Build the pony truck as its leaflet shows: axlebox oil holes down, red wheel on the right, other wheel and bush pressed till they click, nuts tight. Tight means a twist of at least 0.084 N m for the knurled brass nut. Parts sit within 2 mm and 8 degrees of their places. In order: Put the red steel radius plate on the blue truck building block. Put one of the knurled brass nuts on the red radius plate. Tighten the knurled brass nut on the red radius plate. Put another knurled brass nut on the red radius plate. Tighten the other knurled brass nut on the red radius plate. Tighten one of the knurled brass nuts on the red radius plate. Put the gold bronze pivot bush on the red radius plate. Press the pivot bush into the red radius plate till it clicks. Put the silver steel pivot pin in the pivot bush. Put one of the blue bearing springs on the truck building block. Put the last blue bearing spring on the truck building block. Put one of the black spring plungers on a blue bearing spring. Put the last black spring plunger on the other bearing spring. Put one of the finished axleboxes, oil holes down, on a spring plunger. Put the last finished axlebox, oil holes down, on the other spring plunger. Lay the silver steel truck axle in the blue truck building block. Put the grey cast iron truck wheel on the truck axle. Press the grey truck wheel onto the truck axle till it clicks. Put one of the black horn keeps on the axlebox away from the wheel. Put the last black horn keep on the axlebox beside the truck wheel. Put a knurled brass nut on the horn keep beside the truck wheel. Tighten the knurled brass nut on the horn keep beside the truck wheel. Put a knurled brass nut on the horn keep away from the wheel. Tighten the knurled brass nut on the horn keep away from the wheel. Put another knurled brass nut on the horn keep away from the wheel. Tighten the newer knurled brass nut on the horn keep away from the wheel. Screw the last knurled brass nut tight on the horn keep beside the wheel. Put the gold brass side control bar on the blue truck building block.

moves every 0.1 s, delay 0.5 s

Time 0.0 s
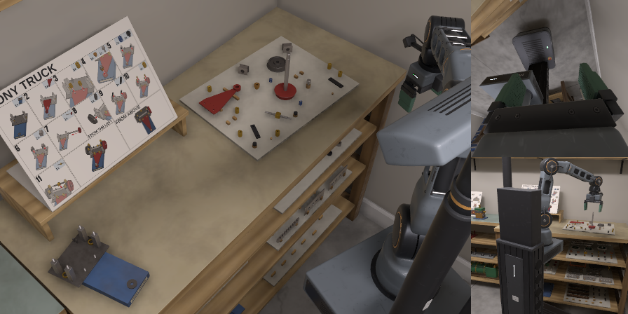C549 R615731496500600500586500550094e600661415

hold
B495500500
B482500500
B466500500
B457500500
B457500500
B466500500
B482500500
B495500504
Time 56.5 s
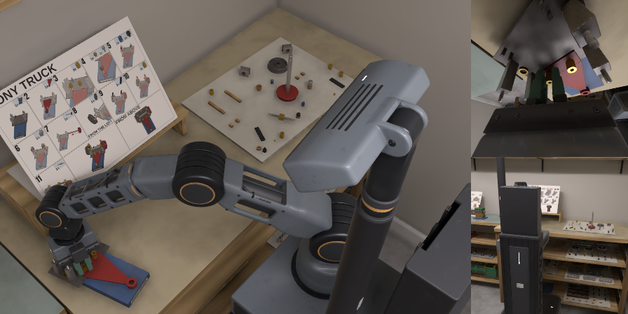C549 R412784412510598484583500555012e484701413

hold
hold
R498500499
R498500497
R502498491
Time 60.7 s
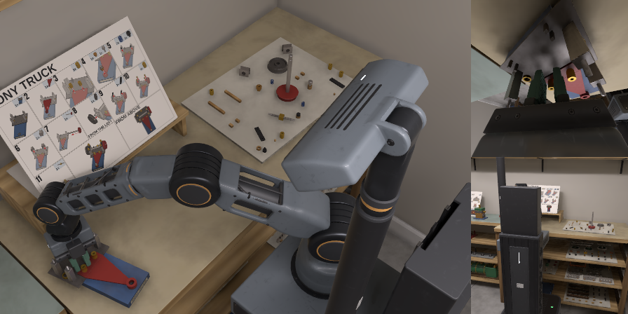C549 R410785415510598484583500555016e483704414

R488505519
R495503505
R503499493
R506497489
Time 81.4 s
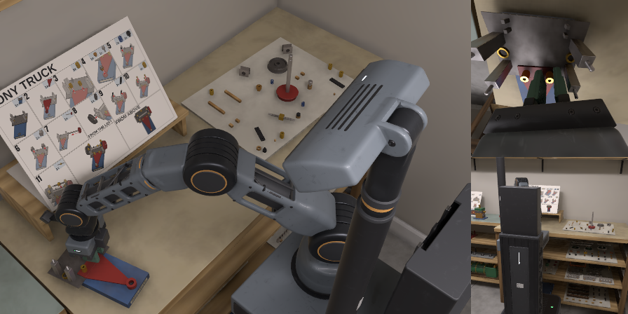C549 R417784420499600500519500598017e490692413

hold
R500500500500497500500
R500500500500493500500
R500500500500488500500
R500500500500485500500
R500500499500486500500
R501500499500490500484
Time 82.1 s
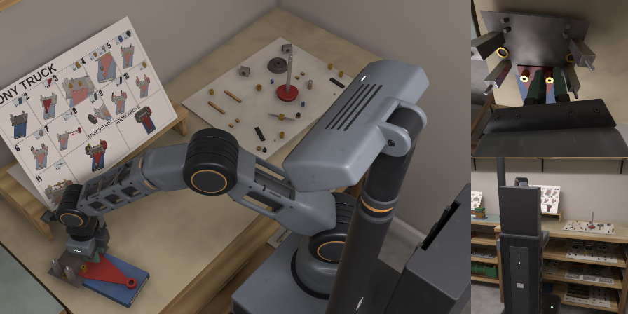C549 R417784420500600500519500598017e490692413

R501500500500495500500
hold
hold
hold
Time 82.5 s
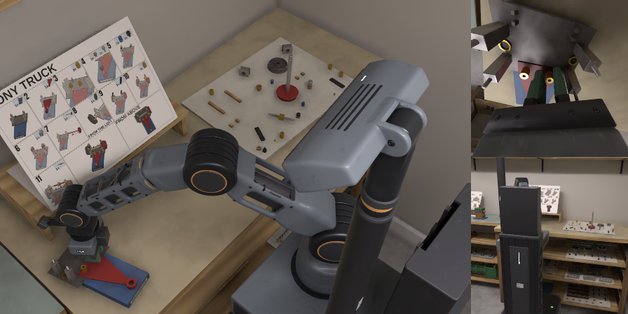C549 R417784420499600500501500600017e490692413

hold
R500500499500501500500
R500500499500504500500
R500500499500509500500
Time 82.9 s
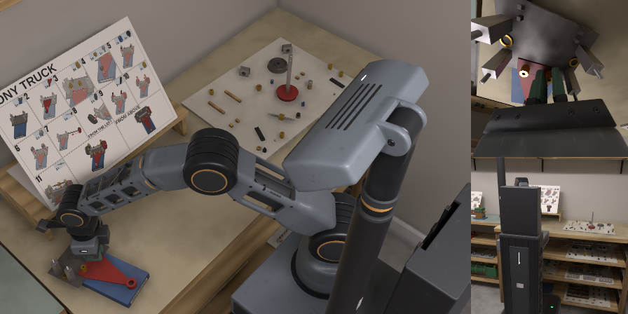C549 R417785420499600500495499600012e490691413

R500500499500516500500
R500500499500521500500
R500500499500524500500
R500500499500524500500
R500500499499519500500
R500500499500514500500
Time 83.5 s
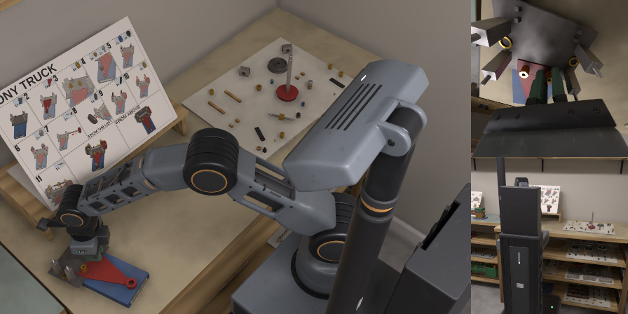C549 R417785420499600501500499600012e490691413

R500500499500508500500
hold
hold
R500500499500501500510
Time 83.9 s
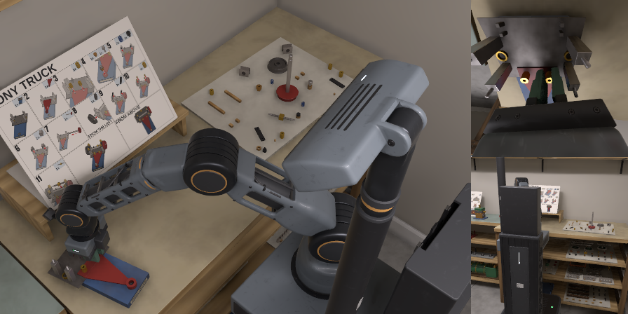C549 R417785420500600501527499596011e490692413

R500500499500500500505
hold
hold
hold
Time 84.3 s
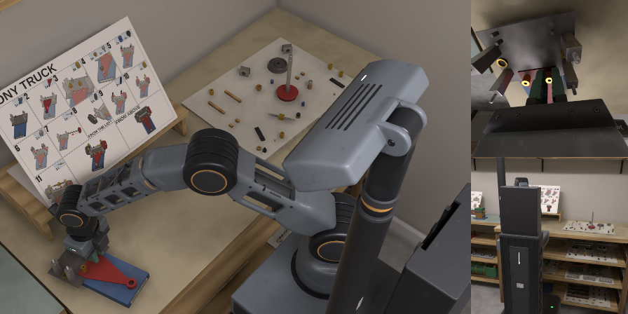C549 R417785420500600501543500590011e490692413

hold
hold
hold
R500495500
R500489500
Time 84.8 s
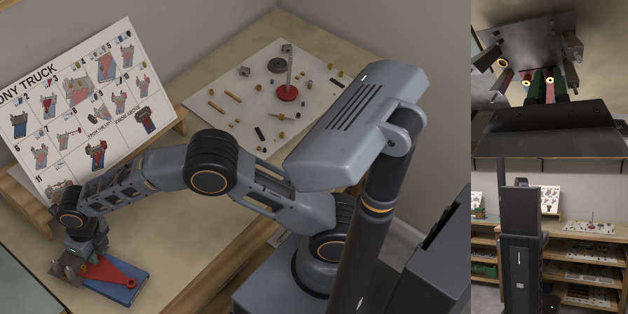C549 R417785420500600501543500590016e490692413

R501479500
R502472501
R505469507
R510471516500498500518
R520478531501494499500
R528486543502490498500
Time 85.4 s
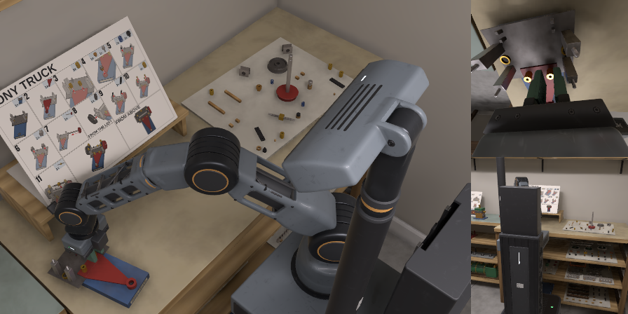C549 R417781420500600501543500590016e491691413

R534494552503486498500
R537499556504483497500
R539501558504482496500
R539502559504481496500
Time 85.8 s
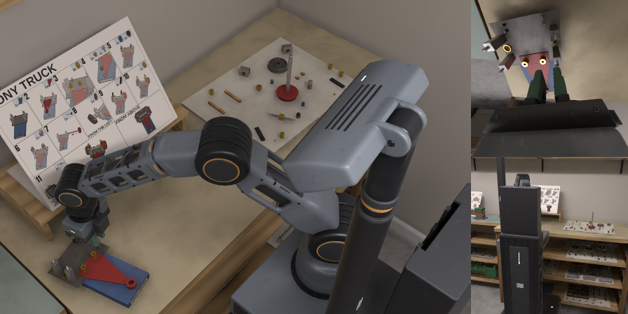C549 R420769424499600501541499591017e496685414

R539503559504481496500
R540504559504481496500
R539505559504481495500
R539505559504481495500
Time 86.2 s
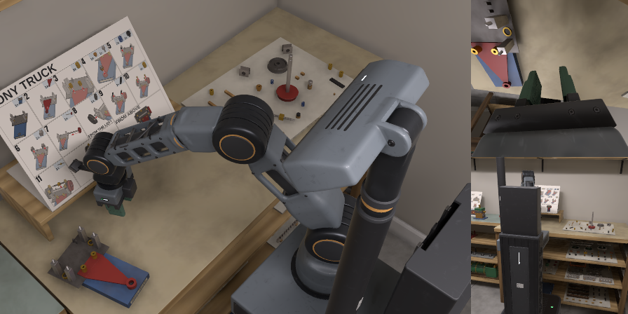C549 R433767443501600505524495597034e505678421

R538506559504482495500
R539506559504482495500
R539506559504481494500
R539507559503481493500
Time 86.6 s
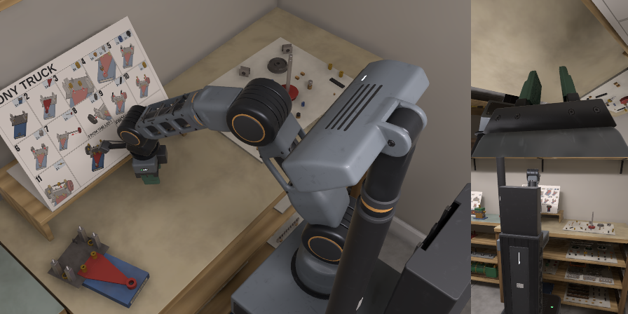C549 R449768468505599511497489599034e512675429

R538507559503482493500
R538507559503482493500
R538507559503482493500
R539508559503482493500
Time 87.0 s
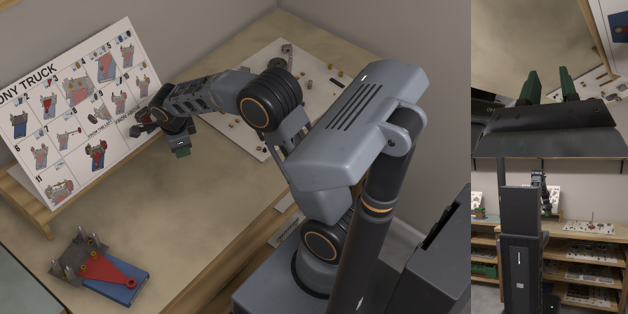C549 R468770495508598518466486593034e517675438

R539509559503482493500
R539509559503482493500
R538509559502482492500
R538509558502483492500
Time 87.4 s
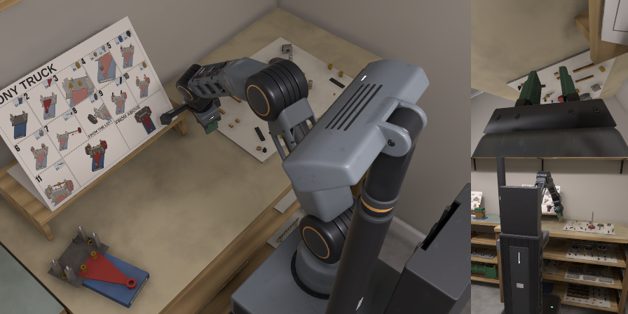C549 R482773516512597523444487582034e521679448

R536510556502485493500
R534510552502489495500
R528510544501494497500
R522509534501497498500
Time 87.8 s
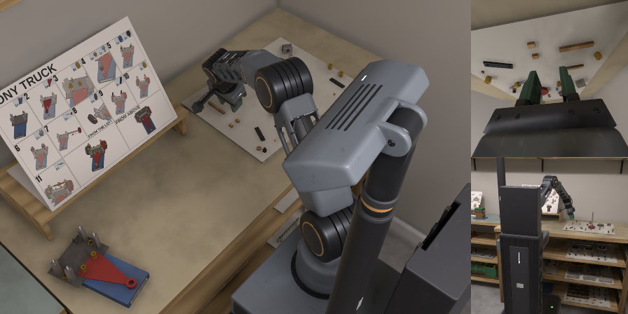C549 R501776544515594530422492562034e525687460

R514507523
R508505513
R503503506
hold
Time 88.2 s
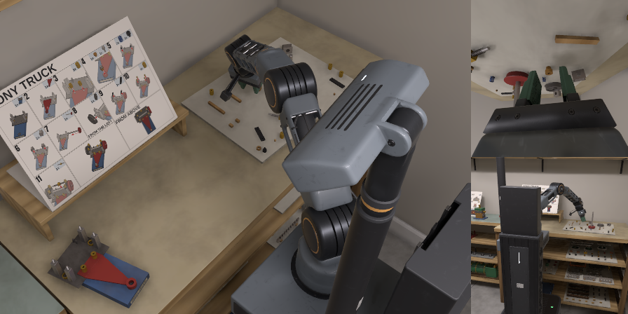C549 R516780566517592534411499546034e530700473

hold
hold
hold
R500502500
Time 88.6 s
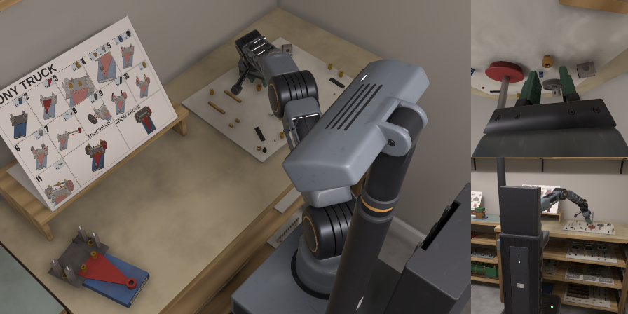C549 R522783574518592535411500545034e533710479

R500505500
R500508500
R500509500
R501507500
R501505500
hold
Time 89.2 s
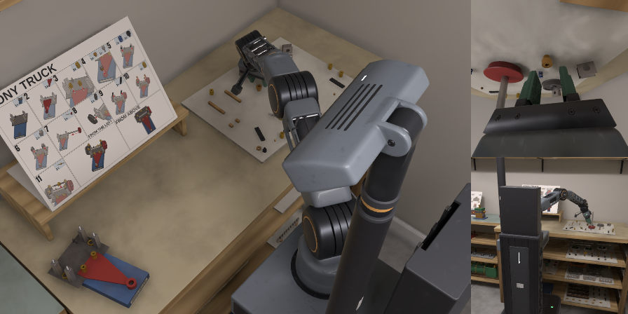C549 R522783574518592535411500545034e533711479

hold
R500500500500500500466
hold
hold
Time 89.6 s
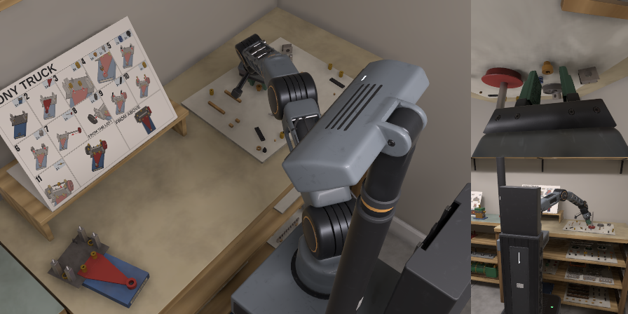C549 R522787574518592536411500545034e533712479

hold
hold
hold
hold
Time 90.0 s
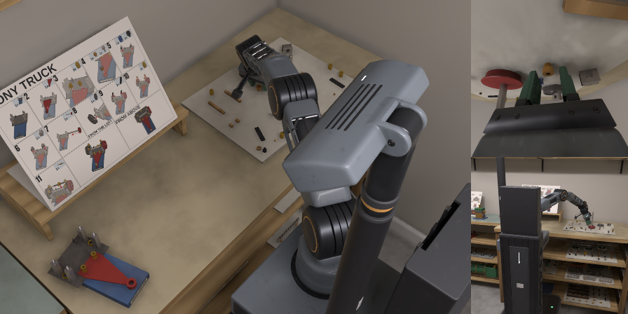C549 R522787575518592535411500545034e533712480

hold
R499496499
R498492497
R495485488500501500500
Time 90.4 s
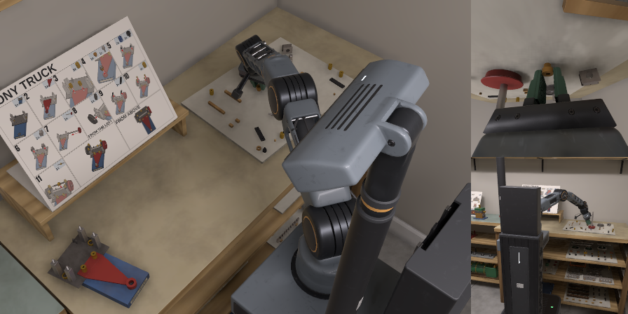C549 R522787575518592535411500545017e533712480

R492481476500502500500
R485480460499505501500
R480483448498508501500
R477487440498511501500
R476490437498512501500
R475493435498513502500
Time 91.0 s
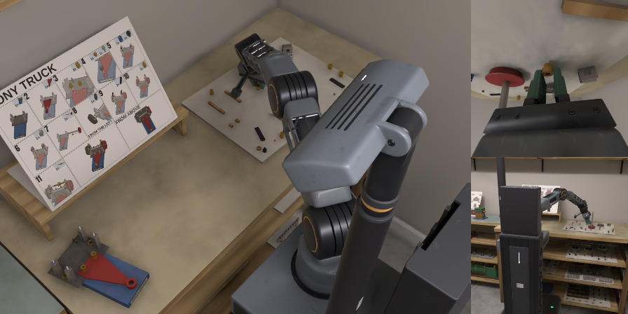C549 R521784573518592535411500545017e533709478

R474495435498513501500
R474497435498513501500
R473498436498513501500
R473498436498513501500
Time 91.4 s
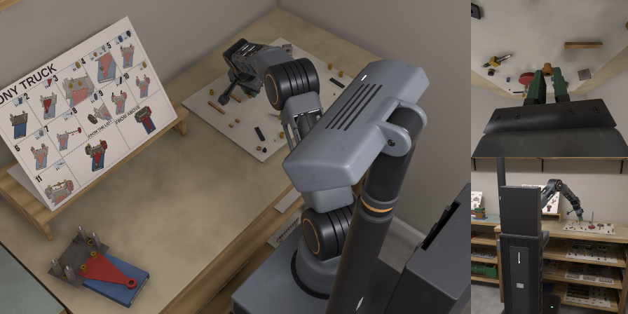C549 R513777553520592533416499554017e530691466

R473499435498513500500
R472499435499512500500
R472500436499512500500
R471500436498513500500
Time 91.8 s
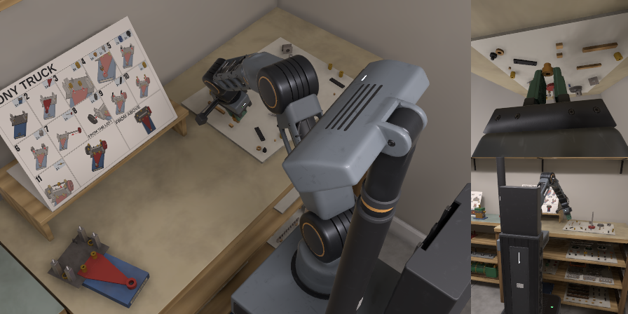C549 R503775526524593527427498569017e526679452

R471501436498513500500
R471501436499513500500
R470501436499513499500
R470502436499513499500
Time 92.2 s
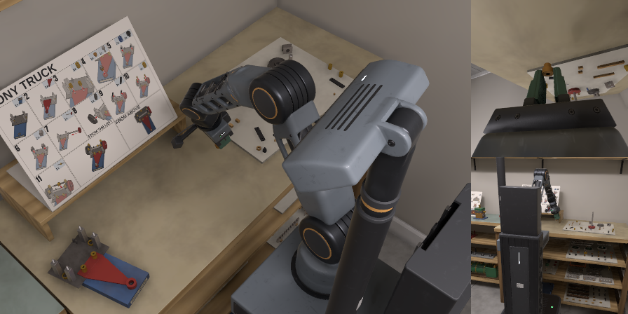C549 R491774499527594522441498581017e522673440

R470503436499513499500
R470503436500513499500
R469503436500513499500
R468503437500512499500
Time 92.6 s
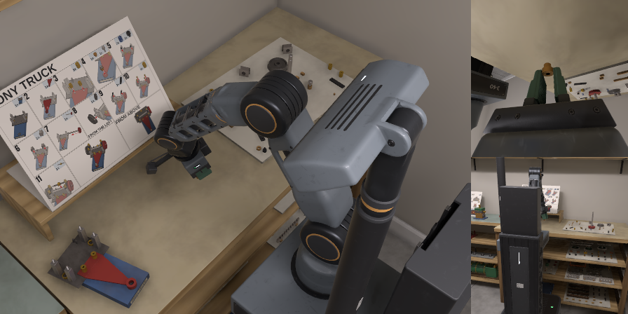C549 R479774472531594516456499590017e518672430

R468504437499512499500
R469505440499510499500
R471506444500508499500
R476506453
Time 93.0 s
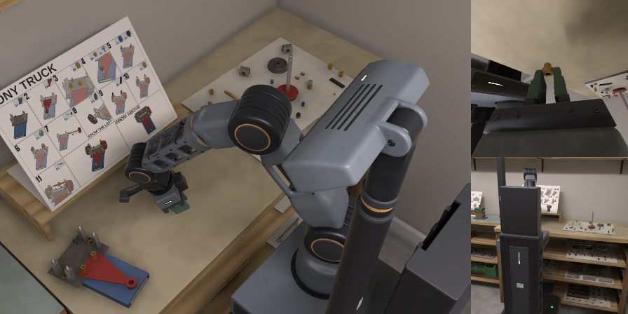C549 R467775446535593510474499596017e511673421

R480506462499502500500
R486505475499501500500
R492504486
R496502494
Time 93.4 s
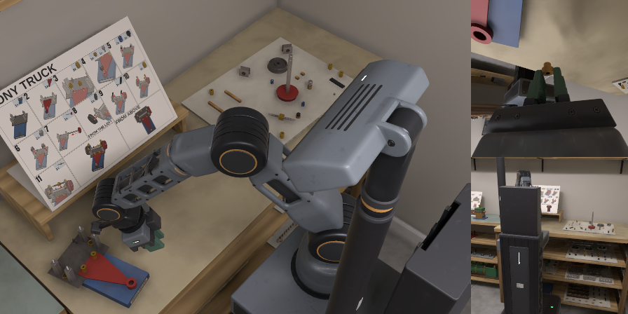C549 R454776420538593505490499599017e502679412

hold
hold
hold
hold
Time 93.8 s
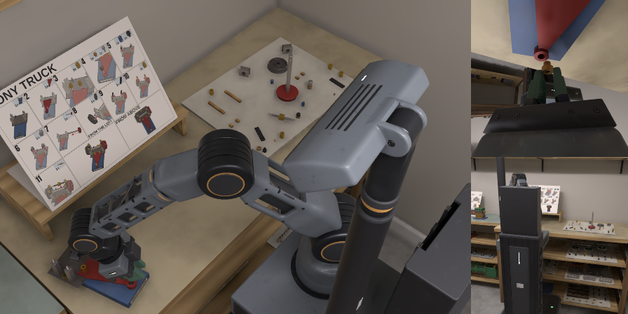C549 R445779404539592503494499600017e496684405

R501501500
R501503500
R501505499
R501506499
R501505499
R501506500
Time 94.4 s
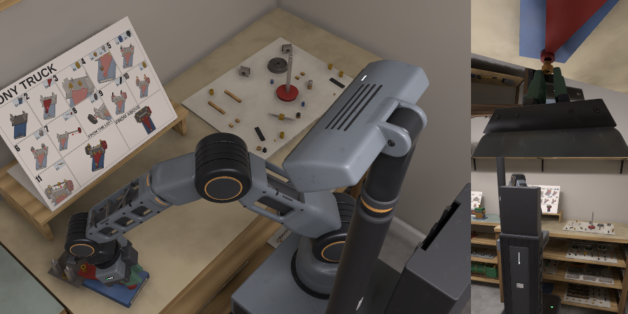C549 R444779403538592503494499600017e495685404

R501508500
R501510500
hold
R501511500
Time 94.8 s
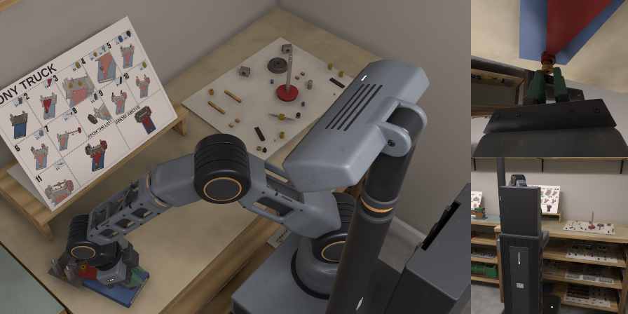C549 R445781402538592503494499600017e495686404

hold
hold
hold
R501508499
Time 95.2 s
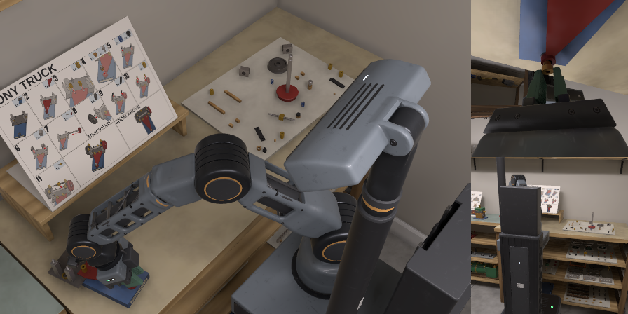C549 R444781402538593503494499600017e495686404

R501507499
R500505499
R500503499
R501503499
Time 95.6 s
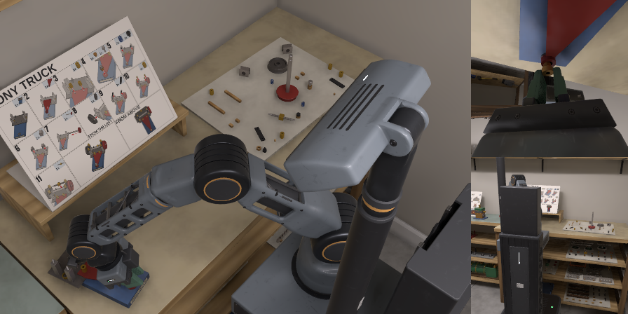C549 R444781402538593503494499600017e494686404

R502502499
hold
R502502501
R501503501
R500503500
R500505500
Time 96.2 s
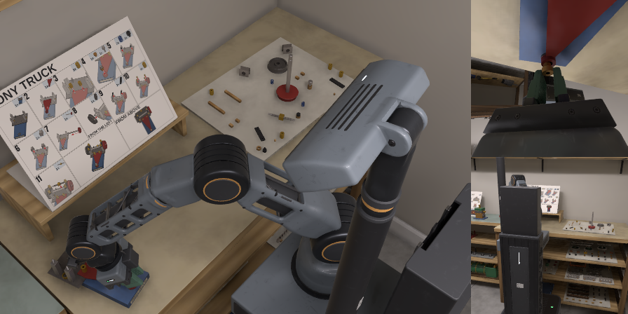C549 R444781402538592503494499600017e494686404

R500506500
R500508500
R500509500
hold
hold
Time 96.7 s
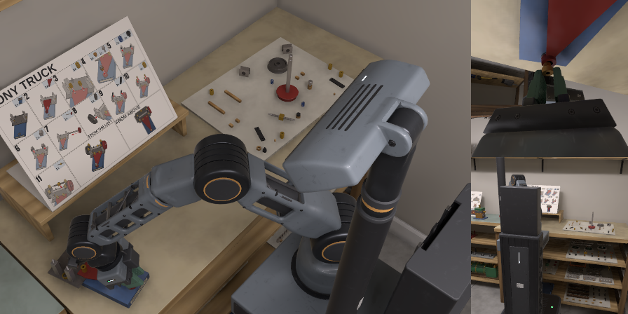C549 R445781402538592503494499600017e495686404

R501508500
R501506500
R501504500
R501501500
R501499500
R501496500
R500495500
R500496500
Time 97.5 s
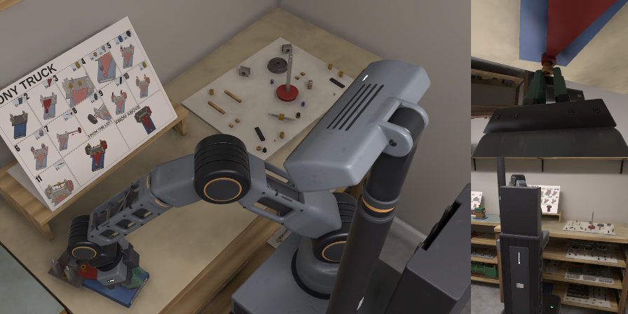C549 R445781402538593503494499600017e495686404

hold
hold
hold
hold
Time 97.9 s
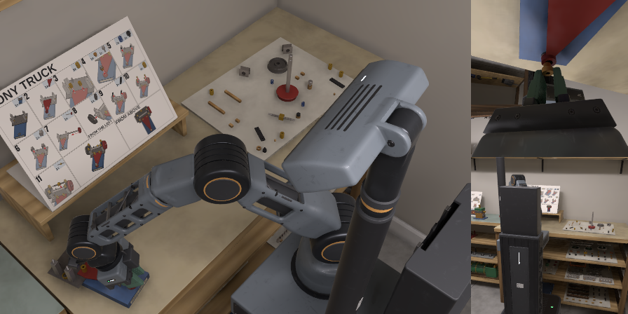C549 R445781402538592503494499600017e495686404

hold
R500501500
R500503500
R500504500
R501505500
R501505501
R500504501
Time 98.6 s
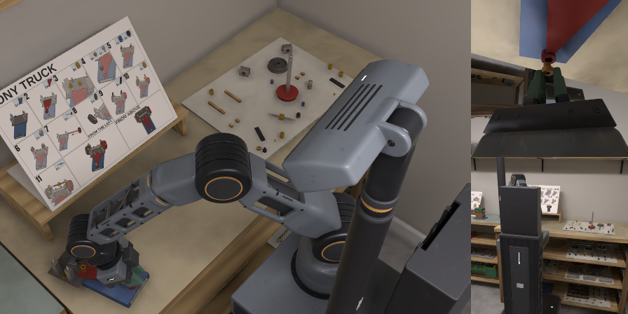C549 R445780402538592503494499600017e495685404

R500506501
R500508500
R500509500
hold
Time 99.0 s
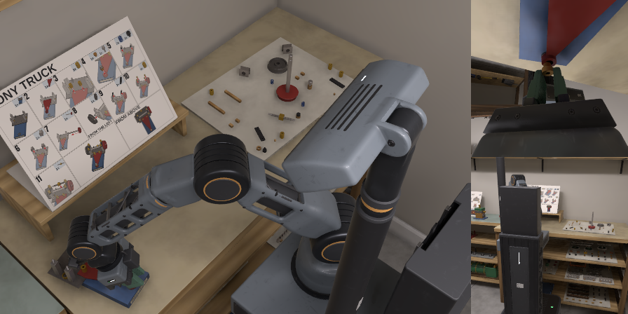C549 R445781402538592503494499600017e495686404

hold
R500508501
R500507501
R499505501
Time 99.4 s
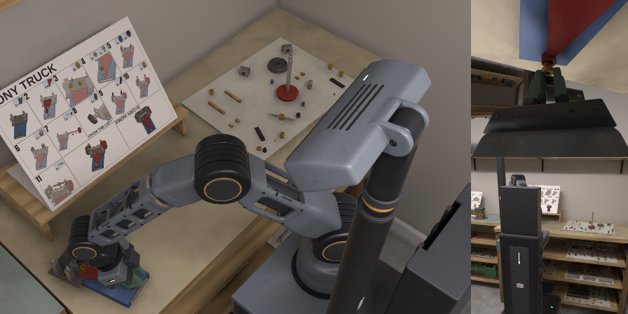C549 R445781402538592503494499600017e494686404

R499504500
R500503500
hold
R501502500
R501502501
R500503501
hold
R500505501
R500507500
R500508500
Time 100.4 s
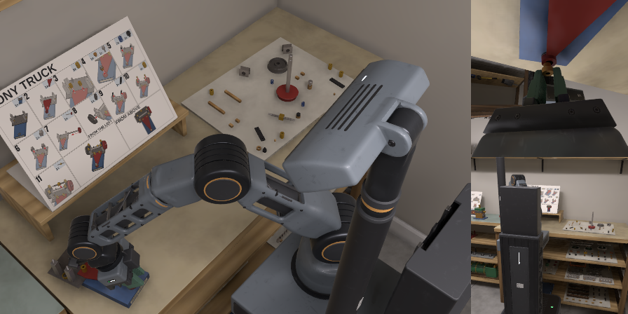C549 R445781402538592503494499600017e495686404

R500509500
hold
hold
R500508501
R500507501
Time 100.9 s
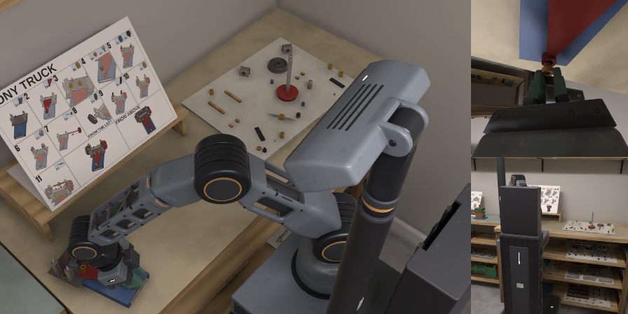C549 R445781402538592503494500600017e495686404

R500505501
R500502500
R500499500
R500497500
R500495500
hold
R500498501
hold
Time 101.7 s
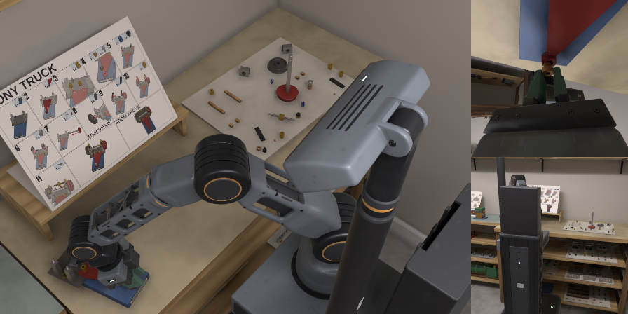C549 R445781402538592503494500600017e495686404

hold
hold
hold
R501502500
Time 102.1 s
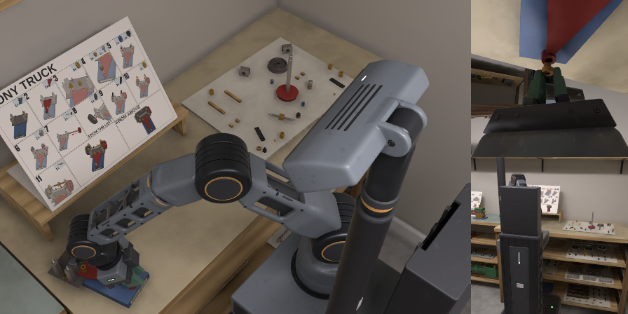C549 R445780402538592503494499600017e495685404

R502503500
R502504500
R501504500500500501500
R500505500
R500504500
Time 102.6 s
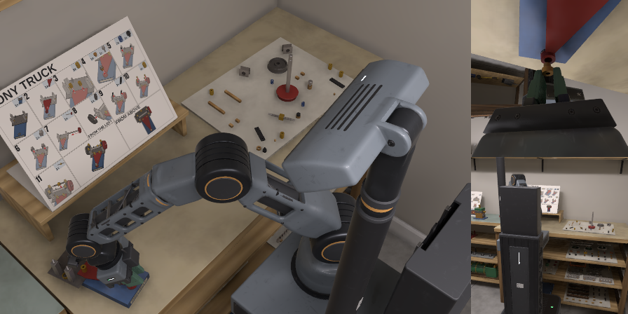C549 R445780402538592503494499600017e495685404

R500506500
R500507500
R500508500
R500509500
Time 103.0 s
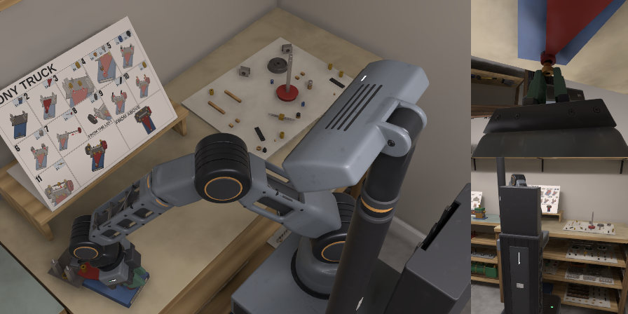C549 R446781402538593503494499600017e495685404

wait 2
R500508500
R499506500
R499504500
R499503500
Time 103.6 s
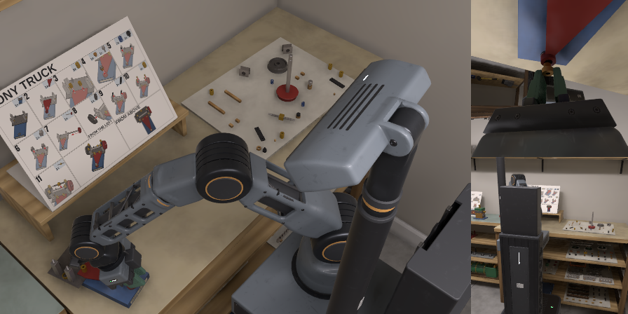C549 R446781402537593503494499600017e495685404

R500503500
R501503500
hold
R500503500
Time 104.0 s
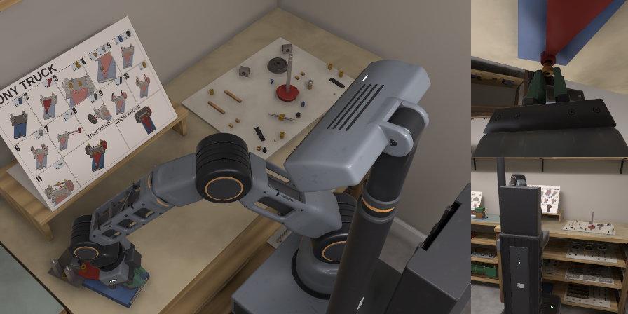C549 R445781402538593503494499600017e495686404

R500504500
R500506500
R500507500
R500509500
hold
